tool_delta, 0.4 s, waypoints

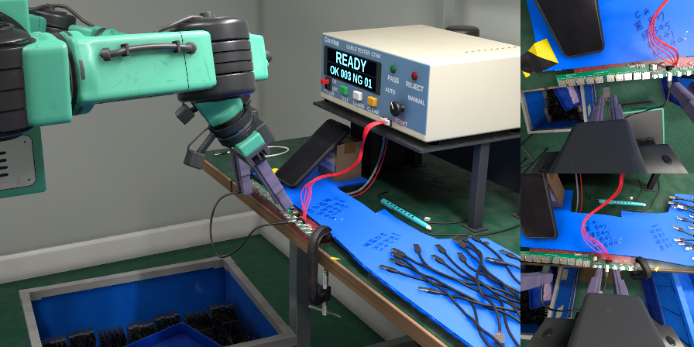R 30 456 1187, 47 86 20, 39 0 -92, 19. L -32 474 1298, 13 99 5, 39 0 -92, 11. Camera 497, 0 33 94, 100 1 0

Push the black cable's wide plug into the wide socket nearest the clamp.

R503525476501494499500 L499504500500500500489
